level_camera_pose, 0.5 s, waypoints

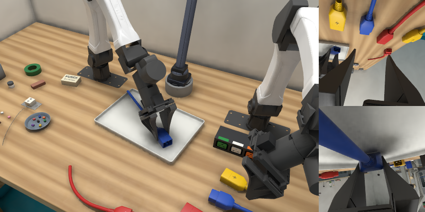R 3 646 587, 37 67 -65, 87 -2 48, 34. L 201 550 349, -61 78 15, -38 -12 -92, 55. Camera 666, 0 67 74, 100 1 0
R501662397537567435587498548034 L550638337439578515462488408055

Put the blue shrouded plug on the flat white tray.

R501661397537567435588498548056 L550638338439578515462488408055
